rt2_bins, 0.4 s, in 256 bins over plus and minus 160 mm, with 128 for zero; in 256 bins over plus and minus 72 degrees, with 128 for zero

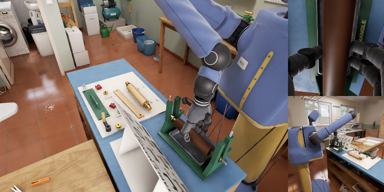R 490 146 976, 0 0 -100, -95 -32 0, 46, tips 0 -35 176, 15 33 177, -15 34 178. Base. Camera 831 580 1595, -21 -75 -62, -96 27 0

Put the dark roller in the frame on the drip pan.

0 129 121 181 128 128 128 158 128 124 128 128 133 129 128 133 128 128 128 128
